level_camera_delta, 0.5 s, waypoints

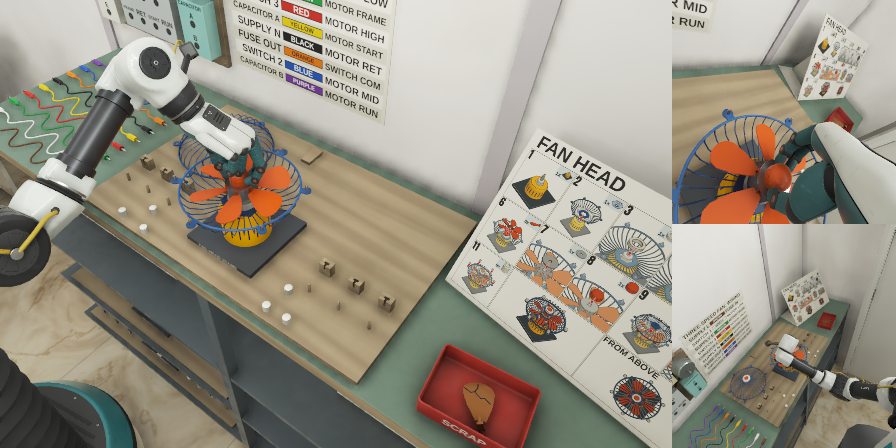R -158 570 659, -1 100 1, 98 1 -18, 26, tips 16 27 124, 24 68 125, 6 68 125, -10 43 56, -22 42 51. Base. Camera 731, 1 72 69, 100 -1 0

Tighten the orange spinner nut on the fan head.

R502500502500531499485t505528490i498487497m500488495r500500500l500500500 B500500500
